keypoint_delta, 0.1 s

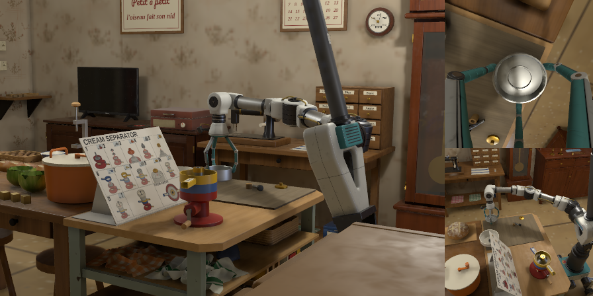R -13 476 2611, 0 100 0, 67 0 74, 113, tips 0 -61 199, 56 33 199, -53 31 200. Base. Camera 526, 0 14 99, 100 -1 0

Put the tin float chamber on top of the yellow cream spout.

R500484497510499512490500490t500515499i478487500m519489499 B500500500
